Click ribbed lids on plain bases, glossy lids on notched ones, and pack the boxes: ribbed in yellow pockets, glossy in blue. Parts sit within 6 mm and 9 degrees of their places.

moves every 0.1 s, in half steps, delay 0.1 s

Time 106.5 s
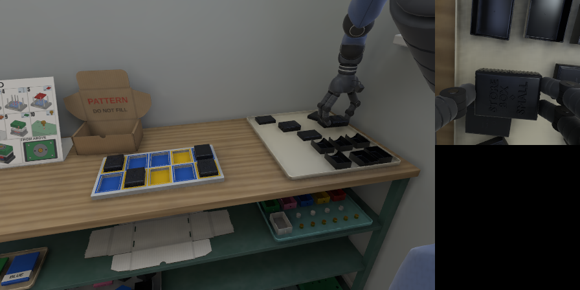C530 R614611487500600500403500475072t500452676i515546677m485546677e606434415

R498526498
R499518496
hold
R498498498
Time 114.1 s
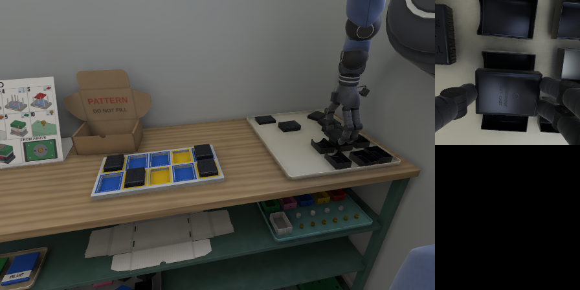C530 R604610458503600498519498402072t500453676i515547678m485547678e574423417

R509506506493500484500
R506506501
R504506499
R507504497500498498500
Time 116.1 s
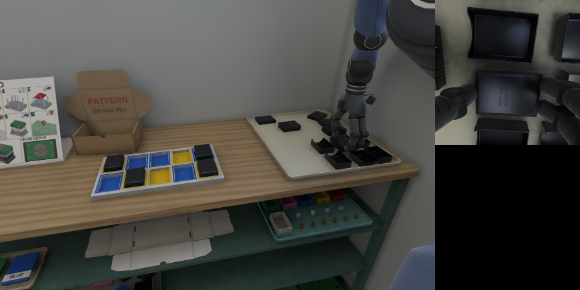C530 R611618458500600500519500402072t500453676i515547678m485547678e580429420

R498510498
R498496498
R498478498
R498458498
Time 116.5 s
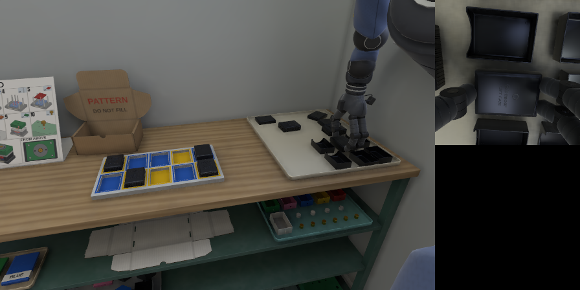C530 R611618458500600500519499402072t500452676i515546677m485546677e580429420

R497442495
R484448491
R471462490
R479482492
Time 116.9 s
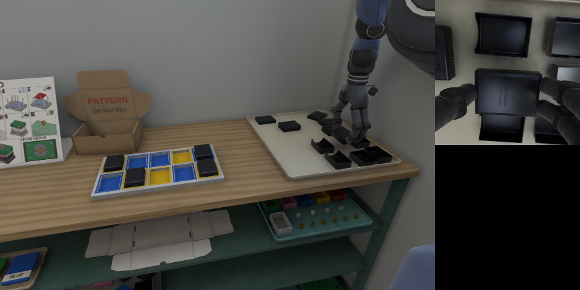C530 R609608458500600500519500402072t500452676i515546677m485546677e578421415

R492494498
hold
hold
R493494495
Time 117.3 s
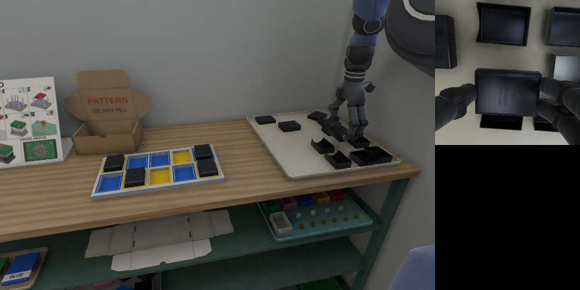C530 R607607457500600500519500402072t500452676i515546677m485546677e576420414

R468492487
R437490479e478492498
R406490471
R384488467
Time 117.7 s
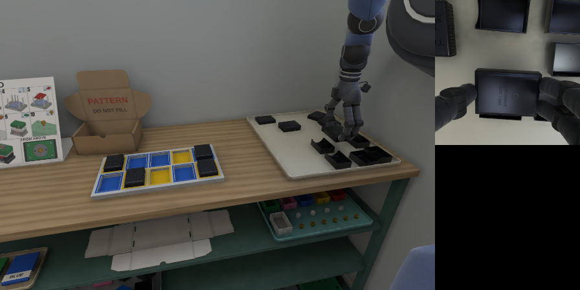C530 R600606455500600500519500402072t500452676i515546677m485546677e574417413

R375490463
R373492462
R373494462
R373494462
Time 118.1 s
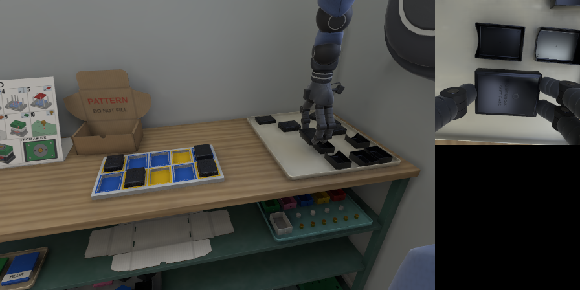C530 R574604448501600500519500402072t500452676i515546677m485546677e563412410

R375494463
R375496463
R375498463
R375498463
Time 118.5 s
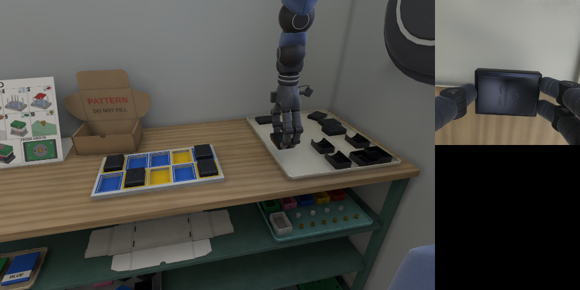C530 R547603440501600500519500402072t500452676i515546677m485546677e553410408

R375500463
R376502465
R376504465
R377504463
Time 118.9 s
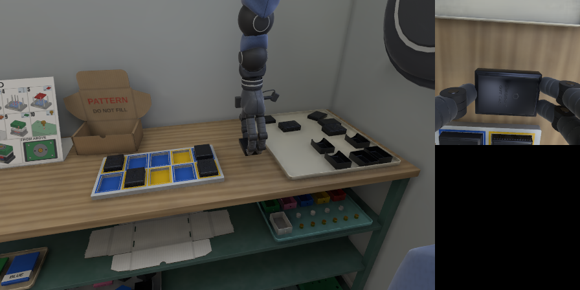C530 R519604433501600500519500402071t500452676i515546677m485546677e543411409

R375506463
R376506465
R379508464500498502500
R383508464
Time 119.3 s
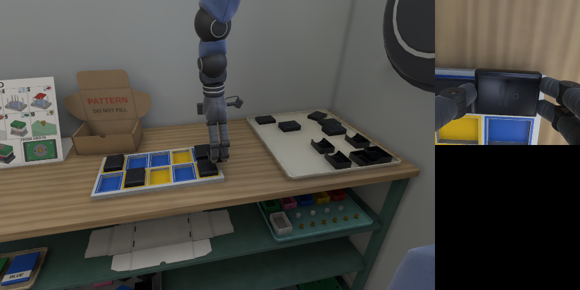C530 R492605425501600500519500402071t500452676i515546677m485546677e534417412

R404508471
R429506478
R464500487
R491498494
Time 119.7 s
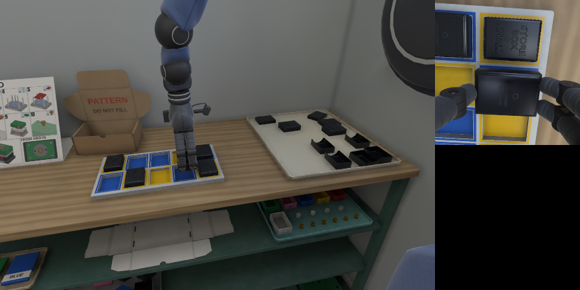C530 R470608419501600500520500402071t500452676i515546677m485546677e525424416

hold
hold
hold
hold
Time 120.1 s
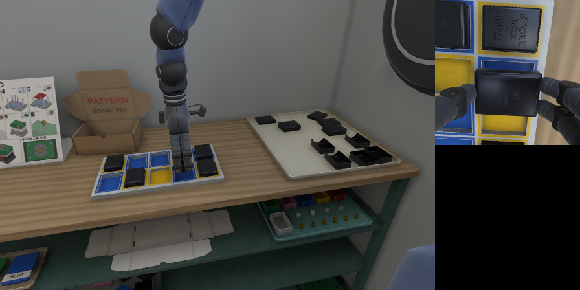C530 R469608418500600500520500402071t500452676i515546677m485546677e525425416

R504496499
R506496499
hold
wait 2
R502514498
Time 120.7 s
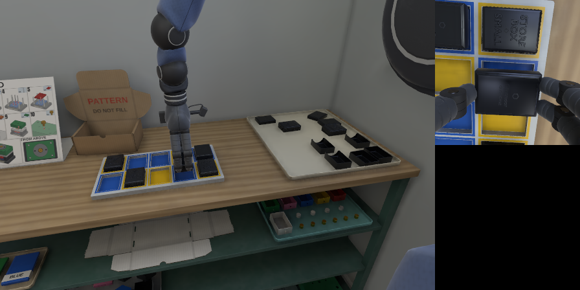C530 R469608419500600500520500402071t500452676i515546677m485546677e525425416

R502528498
R502532498
R502526498
R502518498
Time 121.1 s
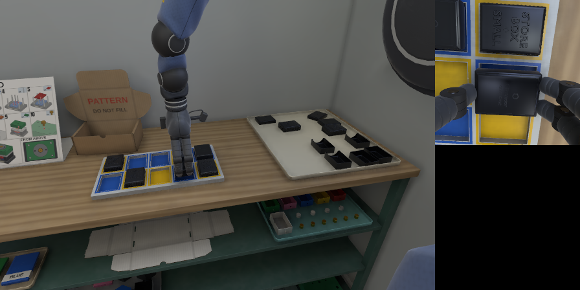C530 R469613419500600500520500402071t500452676i515546677m485546677e523429418

R503510496
R503504496
hold
hold
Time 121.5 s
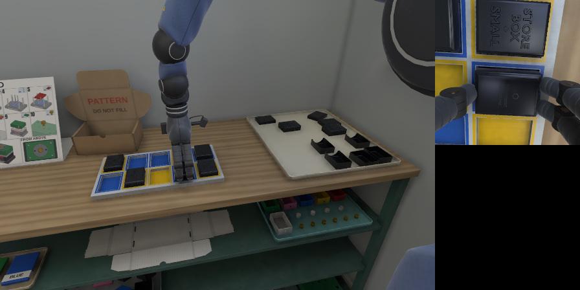C530 R469616418500600500520500402071t500452676i515546677m485546677e522432420

hold
R502498500t500514498i500489499m500489499
Rt500499500i500499500m500499500
Rt500498500i500501500m500501500
R502494498t500498500i500503500m500503500
R502490498t500498500i500504500m500504500
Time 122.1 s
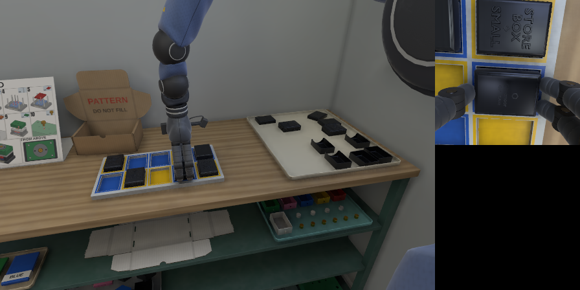C530 R469617419500600500520500402075t500449676i515547678m485547678e522432420

R502482498t500496500i500505500m500505500
R503470496
R504460499500502500500t500498500e505474485
R517452505500508500500
